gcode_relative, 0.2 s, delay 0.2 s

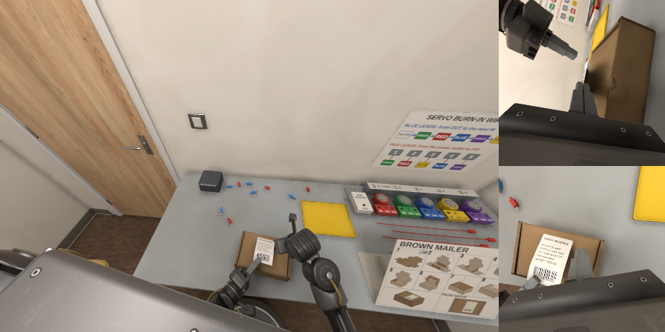R 406 -50 939, 33 18 -93, 46 -89 0, 0. L 319 36 911, 88 -46 -9, -10 1 -99, 0. Base. Camera 127 21 1640, 68 18 -71, 26 -97 0

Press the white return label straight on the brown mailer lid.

T1 G91 G1 X0.3 Y20.9 Z-12.9 A0.2 B0.2 C0.1 S0.0
T2 G91 G1 X0.2 Y0.1 Z-1.2 A0.0 B0.0 C0.0 S0.4
